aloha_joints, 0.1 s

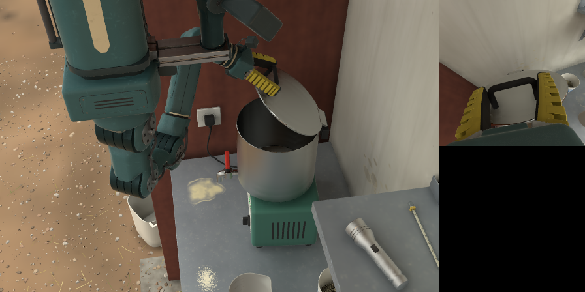R joints -61 -4 59 84 -51 -101 39, 382 244 594, 83 -8 -56, -10 -99 -2, 83. Torso joints 660. Base. Camera 124 -898 1553, 6 69 -72, 99 -13 -4
[-1.060, -0.073, 1.024, 1.462, -0.883, -1.765, 0.688, 0.90, 0.660, 0.000, 0.000, 0.000]

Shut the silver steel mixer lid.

[-1.134, -0.190, 0.962, 1.530, -0.941, -1.731, 0.799, 0.81, 0.660, 0.000, 0.000, 0.000]
